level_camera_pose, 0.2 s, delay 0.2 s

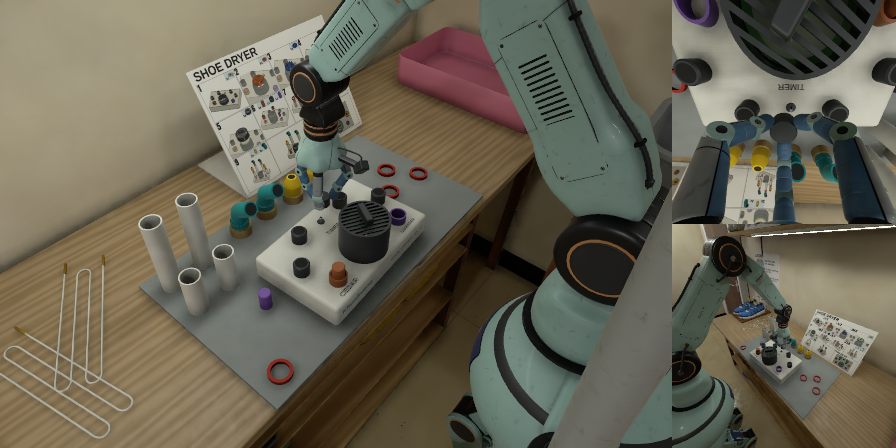R -23 633 723, 0 100 0, -92 0 -38, 27, tips 0 -22 146, 18 10 146, -19 11 146. Base. Camera 756, 0 70 71, 100 -1 0
R494658431500600500408500462027t500500500i500500500m500500500 B500500500

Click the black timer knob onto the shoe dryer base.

R494661428500600500408500462012t500510496i487493494m513493494
